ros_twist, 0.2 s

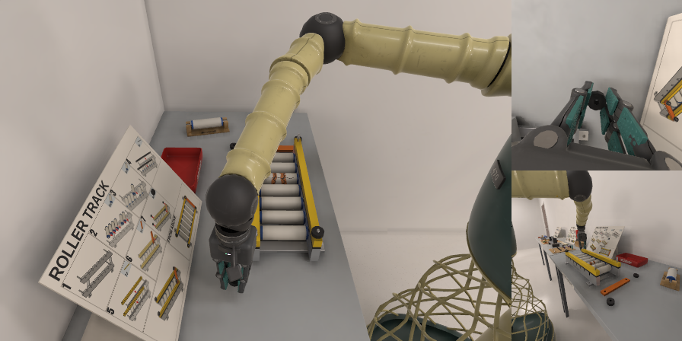R 633 236 62, 1 -1 -100, 99 15 1, 24. Base. Camera 466 579 665, 26 -73 -63, -93 -36 2

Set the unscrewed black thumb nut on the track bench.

twist: {linear: {x: 0.000, y: 0.004, z: -0.121}, angular: {x: 0.01, y: -0.01, z: -0.63}}
gripper: {position: 0.000}
cmd_vel: {linear: {x: 0.000, y: 0.000}, angular: {z: 0.00}}
